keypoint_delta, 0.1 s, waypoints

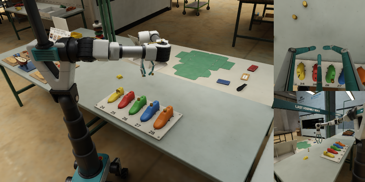R -7 823 1415, -1 100 -1, 43 -1 -90, 30, tips 0 -21 200, 19 11 199, -19 11 199. Base. Camera 954, -5 57 82, 100 10 0

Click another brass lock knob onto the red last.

R522504585500499508503500500t500500500i500500500m500500500 B500499500
